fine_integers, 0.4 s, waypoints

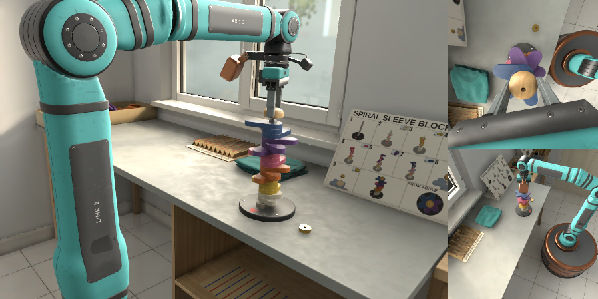R 580 15 298, 0 0 -100, -91 -41 0, 54. Base. Camera -186 -596 467, 66 70 -28, 73 -68 3
57962,1463,29829,26407,-16989,13,5430,0,0,0

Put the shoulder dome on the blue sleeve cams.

57962,1463,28629,26411,-16989,18,4778,8,2,0
